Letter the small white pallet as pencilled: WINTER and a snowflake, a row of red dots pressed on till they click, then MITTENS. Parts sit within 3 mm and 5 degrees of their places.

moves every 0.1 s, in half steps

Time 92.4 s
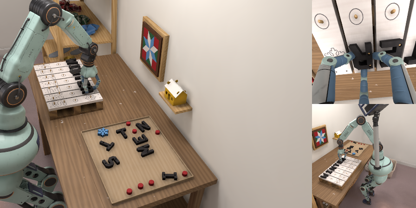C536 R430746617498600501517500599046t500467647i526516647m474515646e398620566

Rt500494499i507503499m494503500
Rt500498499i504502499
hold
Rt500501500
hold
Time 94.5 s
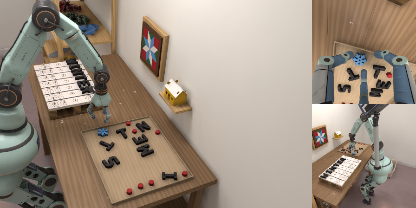C536 R457749554499600501598501520057t500463646i532518646m468518646e405615542

R527554438496534497500
R516542464498520500500
R507526485498508500500
R503512495
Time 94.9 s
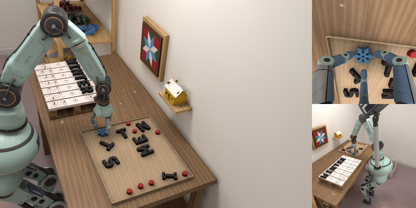C536 R460757547500600500600500506057t500463646i532518646m468518646e414620540

hold
R500500500500500500500
hold
hold
R498510500t500501500i498500500m501500500
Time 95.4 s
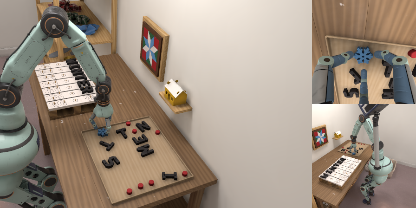C536 R460758547500600500600500506057t500463646i532518646m468518646e414621540

R496520499t500504499i494497499m506497499
R498524500t500501500i498499500m502499500
R498526500t500505499i494497498m506496498
R500520500t500499501i502501501m498501501
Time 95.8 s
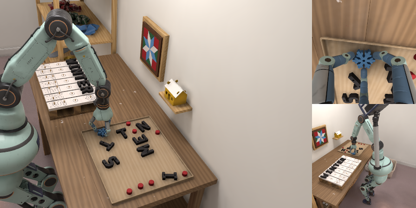C536 R460763547500600500600500506048t500467646i527516645m473515645e417623541

R500514500
hold
hold
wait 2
Rt500505500i495497500m505497500
